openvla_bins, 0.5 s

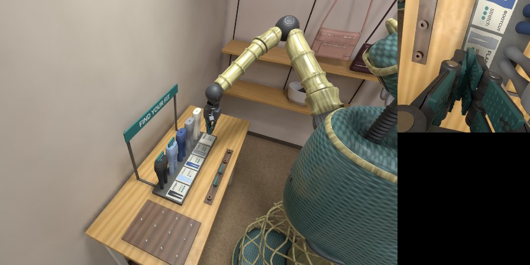R 66 -21 1133, -3 74 67, -92 -28 27, 7. Camera 963, 4 -74 -67

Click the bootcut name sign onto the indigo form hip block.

49 107 84 128 128 128 0
